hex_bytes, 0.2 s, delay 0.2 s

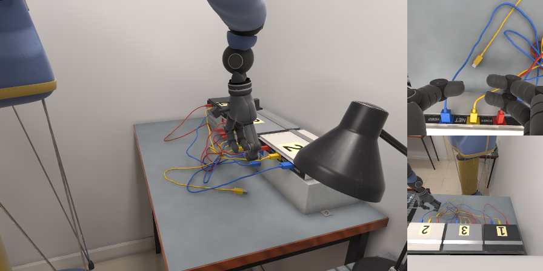R 111 332 706, 11 99 4, -27 -1 96, 32, tips 0 -28 158, 15 26 160, -15 26 160. Camera 464, 0 36 93, 100 1 0

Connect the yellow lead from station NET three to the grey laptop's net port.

82581490B8008007FFCB4800800800800800800800800800
